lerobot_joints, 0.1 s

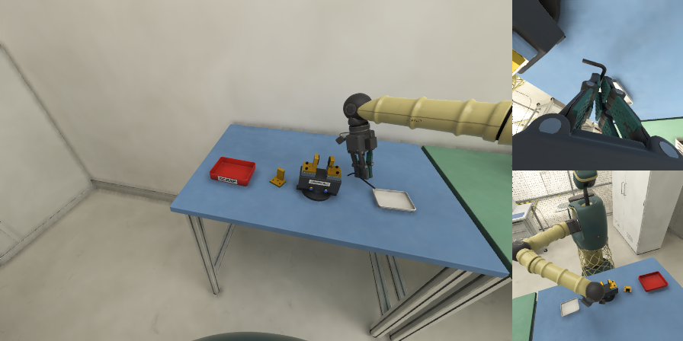R joints 113 43 62 92 110 104 -171, 737 -314 82, -35 -26 -90, 57 -82 2, 5. Torso joints 539. Base. Camera 137 8 549, 77 8 -63, 10 -99 0
{"j1.pos": 113.4, "j2.pos": 42.6, "j3.pos": 61.6, "j4.pos": 91.6, "j5.pos": 109.9, "j6.pos": 103.7, "j7.pos": -171.2, "grip.pos": 5, "t1.pos": 539.4, "forward.pos": 0.0, "left.pos": 0.0, "turn_left.pos": 0.0}

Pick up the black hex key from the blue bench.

{"j1.pos": 116.9, "j2.pos": 46.5, "j3.pos": 63.9, "j4.pos": 97.0, "j5.pos": 108.5, "j6.pos": 99.0, "j7.pos": -168.0, "grip.pos": 4, "t1.pos": 539.4, "forward.pos": 0.0, "left.pos": 0.0, "turn_left.pos": 0.0}
